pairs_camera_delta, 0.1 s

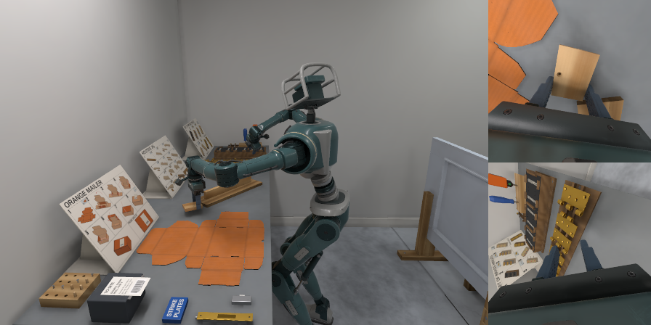R 53 -84 2005, -7 47 88, 48 79 -38, 40. L -228 200 1458, 2 96 29, -41 -25 88, 57. Base. Camera 656, -3 -96 -29

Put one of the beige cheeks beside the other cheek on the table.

R: position x=+0 y=+0 z=+0 | L: position x=+0 y=-14 z=-4 rotation rx=+0.0 ry=+0.0 rz=-0.1 grip=-10 | base forward=+0 left=+0 turn_left=+0.0
